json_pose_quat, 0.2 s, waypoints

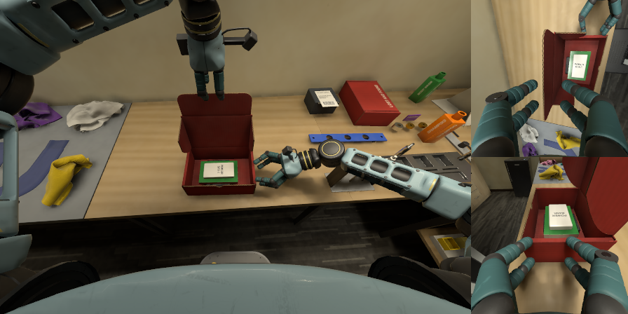R 398 -90 77, -1 88 -48, 100 1 0, 48, tips 18 -32 131, 19 32 131, -19 32 131, -19 -32 131. L 490 47 341, 26 0 -97, -97 -2 -26, 35, tips 19 26 131, 19 -25 131, -19 -25 131, -19 25 131. Base. Head -1 56. Camera 121 -2 585, 56 -1 -83, -1 -100 0
{"right": {"position": [0.398, -0.090, 0.077], "rotation": [0.364, -0.605, -0.610, -0.360], "gripper": 0.048, "thumb": [0.018, -0.032, 0.131], "index": [0.019, 0.032, 0.131], "middle": [-0.019, 0.032, 0.131], "ring": [-0.019, -0.032, 0.131]}, "left": {"position": [0.490, 0.047, 0.341], "rotation": [0.093, -0.708, 0.694, -0.092], "gripper": 0.035, "thumb": [0.019, 0.026, 0.131], "index": [0.019, -0.025, 0.131], "middle": [-0.019, -0.025, 0.131], "ring": [-0.019, 0.025, 0.131]}, "base": [0.000, 0.000, 0.000], "head": [-0.014, 0.980]}

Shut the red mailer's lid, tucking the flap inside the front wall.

{"right": {"position": [0.396, -0.090, 0.066], "rotation": [0.357, -0.609, -0.615, -0.353], "gripper": 0.052, "thumb": [0.016, -0.037, 0.131], "index": [0.019, 0.032, 0.132], "middle": [-0.019, 0.033, 0.132], "ring": [-0.019, -0.033, 0.131]}, "left": {"position": [0.491, 0.047, 0.340], "rotation": [0.092, -0.708, 0.694, -0.092], "gripper": 0.034, "middle": [-0.019, -0.026, 0.131]}}
